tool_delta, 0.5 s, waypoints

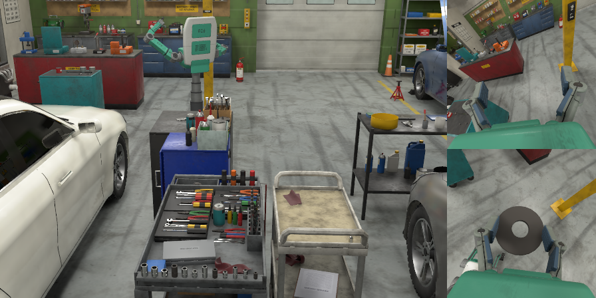R -396 967 6636, -46 71 54, 76 0 65, 76. L -805 628 6461, -15 26 95, 98 19 11, 116. Base. Camera 1643, 0 33 94, 100 0 0

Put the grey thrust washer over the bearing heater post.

R500500499500500500491 L500500500500500500500 B666506502
